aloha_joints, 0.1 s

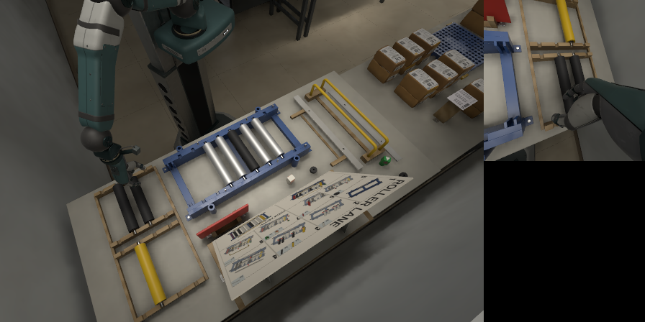R joints 71 53 82 40 3, 255 -525 118, -14 51 -85, 23 -82 -53, 19, tips 21 36 124, 21 96 126, 5 44 70. Torso joints 742. Base. Camera 782 -557 902, -29 33 -90, 79 62 -3
[1.245, 0.930, 1.424, 0.700, 0.051, 0.20, 0.021, 0.036, 0.124, 0.021, 0.096, 0.126, 0.005, 0.044, 0.070, 0.742, 0.000, 0.000, 0.000]

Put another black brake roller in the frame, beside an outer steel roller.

[1.271, 1.003, 1.297, 0.705, 0.296, 0.20, 0.021, 0.036, 0.124, 0.021, 0.096, 0.126, 0.005, 0.043, 0.069, 0.742, 0.000, 0.000, 0.001]
